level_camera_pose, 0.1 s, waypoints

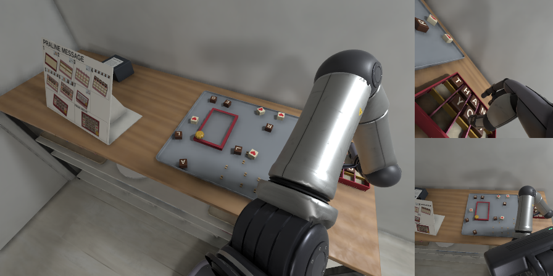R 458 563 355, 11 97 23, 39 -25 89, 27, tips 12 13 105, 12 67 106, 6 37 60, -8 34 53. Base. Head -46 52. Camera 1425, 0 78 62, 100 0 0
R615641339511597523539475589027t500500500i500500500m500500500r500500500 B500500500 E500500

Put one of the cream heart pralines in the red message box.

R602640355510598518521480596028t499499500i500501500m500500502r500500502 E502500
